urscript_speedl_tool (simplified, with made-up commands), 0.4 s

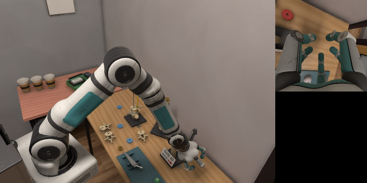R 292 834 627, 53 84 13, -1 16 -99, 50, tips 0 -33 147, 31 -10 146, 19 26 147, -19 26 146, -31 -10 147. Base. Camera 963, 0 56 83, 100 -1 0

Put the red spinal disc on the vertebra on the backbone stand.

speedl(in_tool([0.022, -0.052, 0.035, 0.02, -0.18, -0.42]), a=5)
rq_move(175)
set_thumb([0.000, 0.000, 0.000])
set_index([0.000, 0.000, 0.000])
set_middle([0.000, 0.000, 0.000])
set_ring([0.000, 0.000, 0.000])
set_little([0.000, 0.000, 0.000])
set_base([0.000, 0.000, 0.000])
